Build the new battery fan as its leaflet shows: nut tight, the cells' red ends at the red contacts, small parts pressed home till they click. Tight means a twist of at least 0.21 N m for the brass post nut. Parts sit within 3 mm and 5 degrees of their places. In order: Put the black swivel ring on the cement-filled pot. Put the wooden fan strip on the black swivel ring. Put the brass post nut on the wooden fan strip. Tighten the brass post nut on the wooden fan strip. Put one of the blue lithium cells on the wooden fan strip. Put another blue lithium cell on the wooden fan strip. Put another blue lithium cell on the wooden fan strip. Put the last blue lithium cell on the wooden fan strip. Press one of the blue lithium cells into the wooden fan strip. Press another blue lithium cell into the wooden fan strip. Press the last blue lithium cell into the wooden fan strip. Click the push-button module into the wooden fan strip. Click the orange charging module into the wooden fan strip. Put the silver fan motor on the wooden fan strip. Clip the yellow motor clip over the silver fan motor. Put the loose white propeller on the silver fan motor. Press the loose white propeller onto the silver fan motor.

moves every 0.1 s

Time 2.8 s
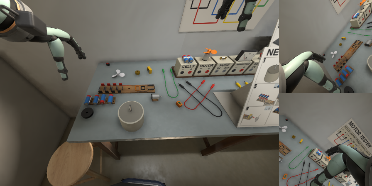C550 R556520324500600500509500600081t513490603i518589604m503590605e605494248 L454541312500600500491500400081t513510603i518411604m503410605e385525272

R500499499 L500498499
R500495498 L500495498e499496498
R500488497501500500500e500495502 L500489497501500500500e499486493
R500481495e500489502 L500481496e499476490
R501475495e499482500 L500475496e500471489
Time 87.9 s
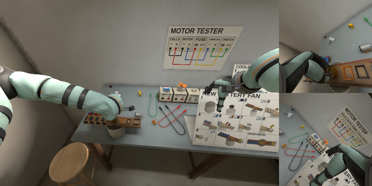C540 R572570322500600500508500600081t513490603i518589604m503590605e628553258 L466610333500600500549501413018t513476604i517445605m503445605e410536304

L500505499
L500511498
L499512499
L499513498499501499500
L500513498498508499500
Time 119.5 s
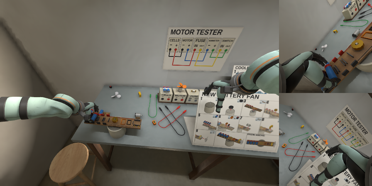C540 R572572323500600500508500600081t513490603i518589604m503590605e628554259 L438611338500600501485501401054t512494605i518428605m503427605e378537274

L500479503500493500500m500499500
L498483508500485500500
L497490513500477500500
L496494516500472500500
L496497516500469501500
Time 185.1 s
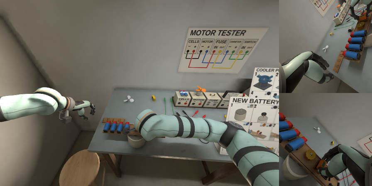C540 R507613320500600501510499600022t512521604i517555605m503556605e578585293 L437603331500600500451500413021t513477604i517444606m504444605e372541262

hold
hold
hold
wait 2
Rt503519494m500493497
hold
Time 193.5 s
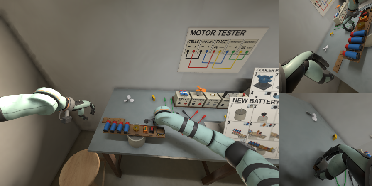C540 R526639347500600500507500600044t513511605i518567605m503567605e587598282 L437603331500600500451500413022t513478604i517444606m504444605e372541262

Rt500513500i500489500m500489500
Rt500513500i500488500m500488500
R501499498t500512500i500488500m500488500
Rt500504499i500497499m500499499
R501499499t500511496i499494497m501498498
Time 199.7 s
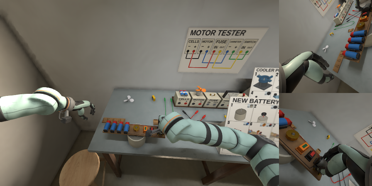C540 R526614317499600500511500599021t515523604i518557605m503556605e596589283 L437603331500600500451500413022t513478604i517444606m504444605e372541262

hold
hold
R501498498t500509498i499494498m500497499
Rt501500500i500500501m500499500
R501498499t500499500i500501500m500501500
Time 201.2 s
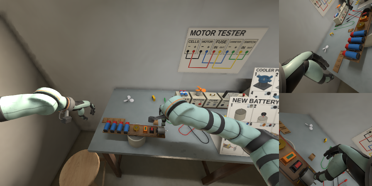C540 R529604328499600499507501600055t513506604i518573606m503573605e596584286 L437603331500600501451501413022t513478604i517444606m504444605e372541262

R516496555501494500500
R517498557501494500500
R517499557501494500500
R516501556502494500500
R516502556502494500500
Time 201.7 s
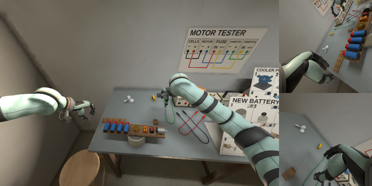C540 R536604356500600498497502600056t513505604i518573606m503574605e591582289 L437603331500600500451500413022t513478604i517444606m504444605e372541262

R516503555502494500500
R515503550502494500500
R512503537502496500500
R508501523502498500500
R504500510
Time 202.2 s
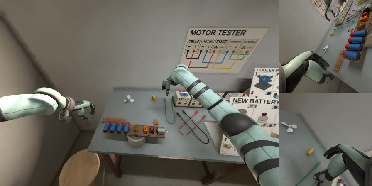C540 R544606383500600498487502599056t513505604i518573606m503574605e581575295 L437603330500600500451500413022t513478604i517444606m504444605e372541262

R501499502502500500500
hold
hold
B501500501
B509501507
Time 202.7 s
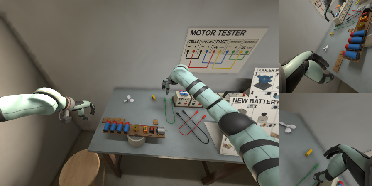C540 R544606384500600500487500599056t513505604i518573606m503574605e580575296 L437603331500600501451500413022t513478604i517444606m504444605e372541262

B522503517
B533505524
R500503505 B536506525
B529504521
B515502512
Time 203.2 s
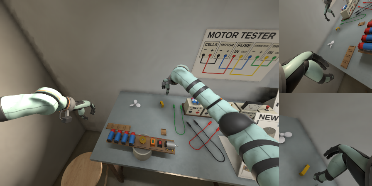C540 R544607384500600499486501599056t513505604i518573606m503574605e580575296 L437603331500600500451500413022t513478604i517444606m504444605e372541261

hold
hold
hold
hold
hold
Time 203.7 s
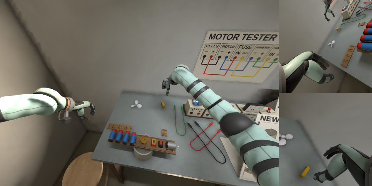C540 R544605384500600501487499599056t513505604i518573606m503574605e580576298 L437602331500600501451501413022t513478604i517444606m504444605e372541264

hold
hold
hold
hold
hold
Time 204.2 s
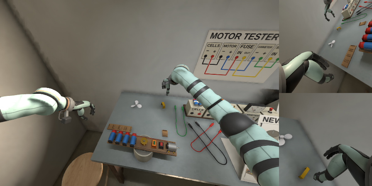C540 R544606384500600500487500599056t513505604i518573606m503574605e581576296 L437602330500600501451501413022t513478604i517444606m504444605e372541262

hold
hold
hold
hold
hold
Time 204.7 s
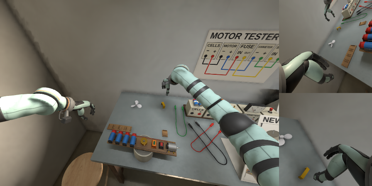C540 R544606384500600500487500599056t513505604i518573606m503574605e581575295 L437603330500600500451500413022t513478604i517444606m504444605e372541262

hold
R501504499
R501511499
R502521498
R503530497500501500500
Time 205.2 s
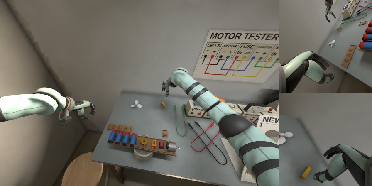C540 R544610384500600500486500599056t513505604i518573606m503574605e581578295 L437603331500600500451500413022t513478604i517444606m504444605e372541262

R503534497
R502532498
R502524498
R502514498
R501506498
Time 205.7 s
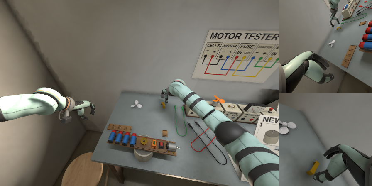C540 R545627383500600499487501599056t513505604i518573606m503574605e579584292 L437603330500600500451500413022t513478604i517444606m504444605e372541262

hold
hold
hold
hold
R500502499
R500507499
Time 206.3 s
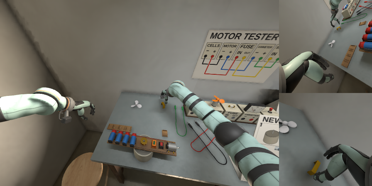C540 R545629383500600500487500599056t513505604i518573606m503574605e579585292 L437603331500600500451500413022t513478604i517444606m504444605e372541262

R500511499
R501514499501501500500
R501515499
R501514499
R501510499
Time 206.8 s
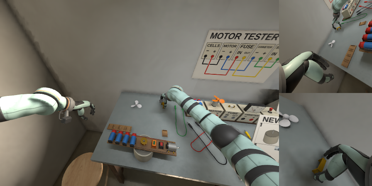C540 R545637383500600500488500599056t513505604i518573606m503574605e576588292 L437603331500600500451500413022t513478604i517444606m504444605e372541262

R500505498
R500501498
hold
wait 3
R501499499t500506500i500496500m500494500 L508498499500498500500
Rt500511500i500490500m500489500 L517498501500495500500
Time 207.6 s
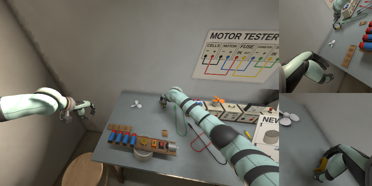C540 R545638383500600500488500599054t513506604i518573606m503573605e576588292 L438603331500600500452500412022t513478604i517444606m504444605e372542263

Rt500512500i500489500m500488500 L530498509500492500500
R502499499t500511500i500489500m500489500 L541498516500488500500
Rt500502500i500499500m501500500 L548498513500486500500
Rt500507499i499498499m500500499 L552498505500486500500
Rt501513497i499495498m500499498 L551497497501486501500
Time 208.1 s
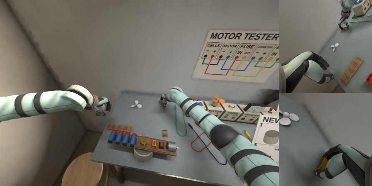C540 R545638384500600500488500599038t513514605i518564606m504564605e576588292 L460603336500600499472499404022t513478604i517444606m504444605e385552285

Rm500497499 L545497492501487501500
R500497498t501513497i500491498m500493499 L532498492500490500500
R500493498t500512498i500490499 L519498494500494500500
R500485498 L509498496
R500478498t500513498i500491499m500494499
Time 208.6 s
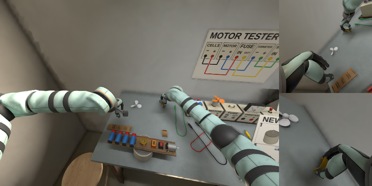C540 R545636383500600500488500599036t513515604i518563605m503564605e576588291 L475602333499600500488500401022t513478604i517444606m504444605e398554298

R499470498
R500464498
R501463498
R500462499
R500461499e503481507
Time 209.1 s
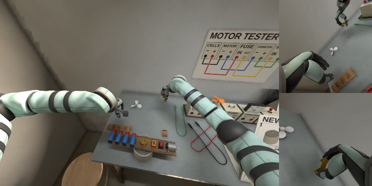C540 R545618383500600501488499599036t513515604i518563605m503563605e580582293 L475602333500600500487500401022t513478604i517444606m504444605e398554298

R500462498
R499465492
R498469484500501501500
R495478468500504501500
R492488453499506500500
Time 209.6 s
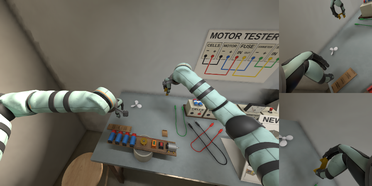C540 R543601376499600501491499600036t513515604i518563605m503563605e587577293 L475602333500600500487500401022t513478604i517444606m504444605e398554298

R491494445499507500500
R490497441499507500500
R490500440498507500500
R490503440498507500500
R489504442498507500500
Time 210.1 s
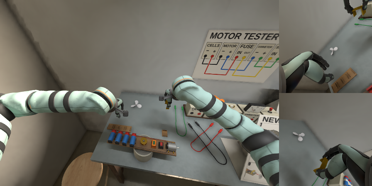C540 R538600348500600502503498600036t513515604i518563605m503563605e597583285 L475602333500600500487500401022t513478604i517444606m504444605e398554298

R490504446498507500500
R493504459498505499500
R496502474498503499500
R498501487
hold
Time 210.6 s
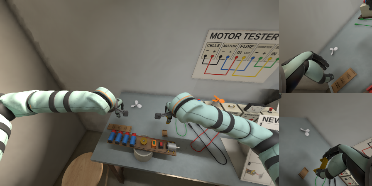C540 R535602326500600501512499599036t513515604i518563605m503563605e600581284 L475602333500600500487500401022t513478604i517444606m504444605e398554299

hold
hold
hold
hold
R499498499
hold
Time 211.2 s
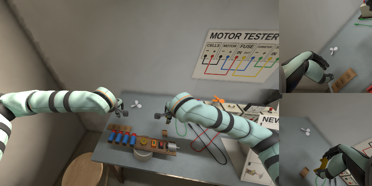C540 R534602326500600500512500599036t513515604i518563605m503563605e600581284 L475602333500600500487500401022t513478604i517444606m504444605e398554299

hold
hold
B496501498
B484503494
B469506488
R498495492 B458508483
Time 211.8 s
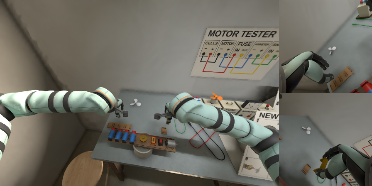C541 R534603324500600499512501599036t513515604i518563605m503563605e599580281 L475603332499600499487499401022t513478604i517444606m504444605e397553295

B453509482
B456509483
B467507487
B483503493
hold
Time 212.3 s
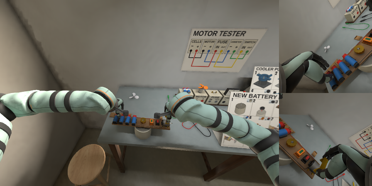C539 R534601328501600501512499599036t513515604i518563605m503563605e601582288 L476602335500600501487501401022t513478604i517444606m504444605e400555302

hold
R502500502500500501500
hold
hold
R499497495
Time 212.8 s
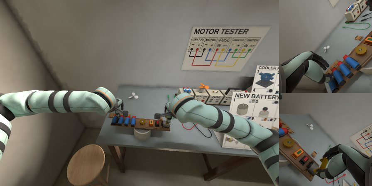C540 R534602326500600500512500599036t513515604i518563605m503563605e600581284 L475602333500600500487500401022t513478604i517444606m504444605e398554298

hold
hold
hold
hold
hold
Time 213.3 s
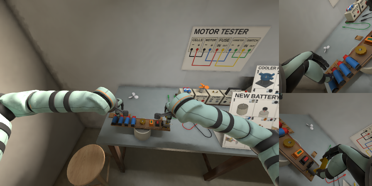C540 R534602326500600500512500599036t513515604i518563605m503563605e600581284 L475602333500600500487500401022t513478604i517444606m504444605e398554298

hold
hold
hold
R500503500
R500507500500499499500
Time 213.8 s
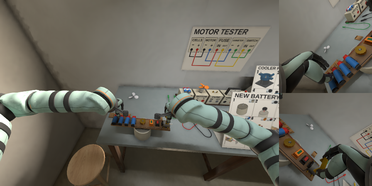C540 R534603326500600500512500599036t513515604i518563605m503563605e600582284 L475602333500600500487500401022t513478604i517444606m504444605e398554298

R500511500
R500514500500499499500
R500511500
R500505499
hold
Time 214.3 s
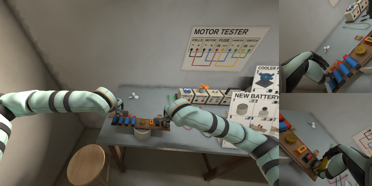C540 R534609327501600500511500599036t513515604i518563605m503563605e599586282 L475602333500600500487500401022t513478604i517444606m504444605e398554299

hold
R500499499
hold
hold
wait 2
R499499499 L500509499
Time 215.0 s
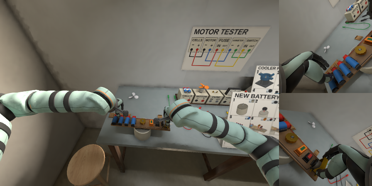C540 R534609327501600500511500599036t513515604i518563605m503563605e599587282 L475602333500600500487500401022t513478604i517444606m504444605e398554299

R499500499500499499500 L499519499500499500500
R500502499 L499518499
R500504499 L500512499
R500504499 L500508499
R500503499 L500505499
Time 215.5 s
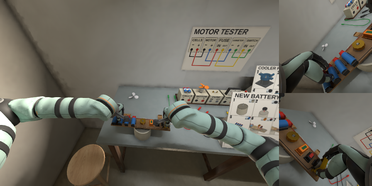C540 R534611327502600500510500600036t513515604i518563605m503563605e599588281 L475610333500600500488500401022t513478604i517444606m504444605e399560298

R500502498 L500502499
hold
R500499499
Li501499499
L500500498500500500500
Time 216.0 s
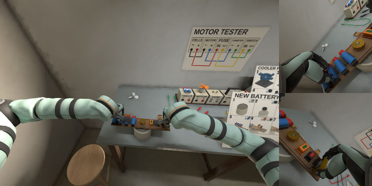C540 R534612327502600500510500600036t513515604i518563605m503563605e599589281 L475611334500600500488500401022t513478604i518444605m504444605e399560298

hold
L500500499
hold
Rt500517497i500491498m500493498
R500500499t501523494i500486497m500491497
R500502499t501524494
R500504499t501525493i499485497m501490497 Lt500501501i500500501
